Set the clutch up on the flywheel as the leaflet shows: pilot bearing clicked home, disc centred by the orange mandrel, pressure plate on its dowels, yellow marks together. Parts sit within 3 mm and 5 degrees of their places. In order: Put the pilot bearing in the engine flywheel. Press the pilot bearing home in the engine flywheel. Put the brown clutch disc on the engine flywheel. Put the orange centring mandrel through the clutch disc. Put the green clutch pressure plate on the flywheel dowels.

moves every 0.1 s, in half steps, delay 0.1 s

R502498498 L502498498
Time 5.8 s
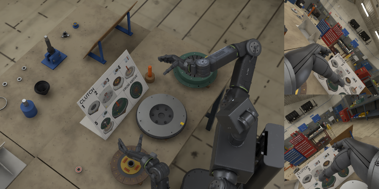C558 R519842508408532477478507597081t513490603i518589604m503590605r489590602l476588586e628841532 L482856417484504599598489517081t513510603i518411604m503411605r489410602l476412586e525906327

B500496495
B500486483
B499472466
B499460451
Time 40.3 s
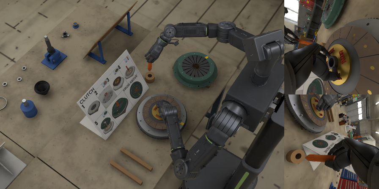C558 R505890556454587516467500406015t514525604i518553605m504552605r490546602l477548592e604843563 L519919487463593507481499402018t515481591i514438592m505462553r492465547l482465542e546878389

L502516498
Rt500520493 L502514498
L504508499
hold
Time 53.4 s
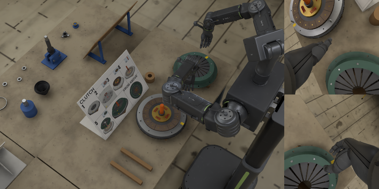C558 R583913599476577442529563572042t512512604i517567605m503566605r490566602l477569592e644821578 L559913539524578558529437572009t551415563i521399593m504387597r486389591l466405578e530841466

Lt503504503i499524494m500532495r502537498l506532500
Lr501523493l504524494
Li500503499m500507496
Ll501505497
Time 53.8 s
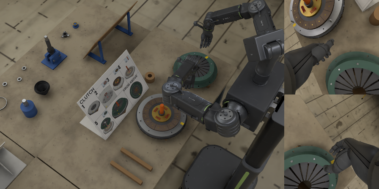C558 R583913599476577442529563572042t512512604i517567605m503566605r490566602l477569592e644821578 L560913539524578558529437572000t554420567i519431588m504427595r489432591l473440579e530841466

Rt501501500 Lr500501499
Rt516508501i501509500m500505501r500501500
Rt537526493i502528495m500523502r499511501l499503499
Rt544544479i504543485m500542496r498532496l496511497
Rt529556466i504539481m501553482r496546485l492524489
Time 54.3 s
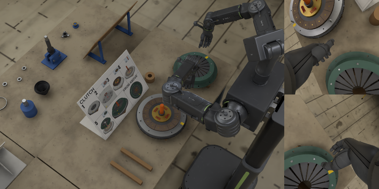C558 R583913599476577442529563572043t529519605i518577605m503573607r489569603l477569592e644821578 L559913539524578558529437572000t554420567i519432588m504429593r489434589l474443577e530841466

Rt499555462i503525483m501539480r497540481l491530482
Rt487536475i502513488r498521486l494520486
Rt487516489i501506494r499507494
Ri500495504m500498502r500501499
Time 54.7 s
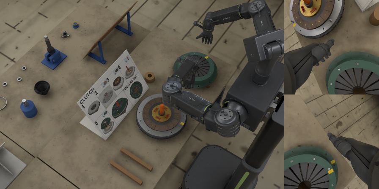C558 R583913599476577442529563572026t554583564i522617585m504626589r486617587l468599577e644821578 L559913539524578558529437572000t554420567i519432588m504429593r489434589l474443577e530841466

Rt501498502i498474512m500481511r501491506l500497502
Rt504496503i497457508m500460512r502471511l503484508
Rt505495504i498458499m500452503r503457505l505468507
Rt505496502i499476495r502462499l505466501
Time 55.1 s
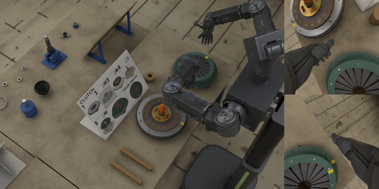C558 R583913599476577442529563572003t550585564i520593595m504607599r486607592l468595578e644821578 L559913539524578558529437572000t554420567i519432588m504429593r489434589l474443577e530841466

Ri500491497m500484495r501476493l503475494
Rt501499501i500497498m500494496
Rt500499501l501495497
R501502496l500498499 L500504498
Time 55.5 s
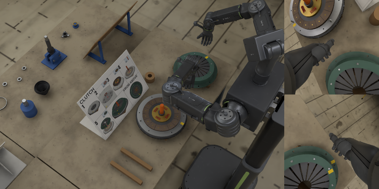C558 R583913599476577442529563572000t554581566i520569590m504573595r488568590l473560578e644821578 L559913539524578558529437572000t554420567i519432588m504429593r489434589l474443577e530841466

R501520494 L500520500e514524502
R499540492 L502542502502500502500e524546500
R499558492 L503560505e535564495
R499566492502500498500 L503568505e541566498
